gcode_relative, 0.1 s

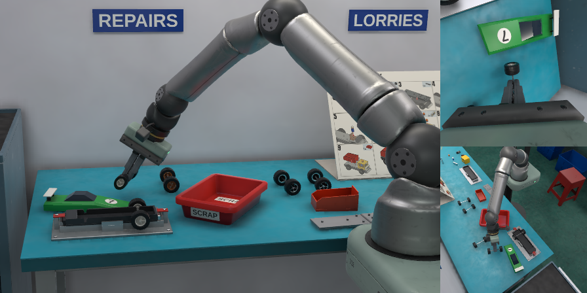R 518 -535 53, 47 -19 -86, 81 -31 50, 2. Base. Camera 602 1069 562, -18 -95 -26, -98 19 2

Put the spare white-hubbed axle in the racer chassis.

G91 G1 X9.0 Y18.4 Z2.5 A0.5 B2.5 C1.9 S4.6
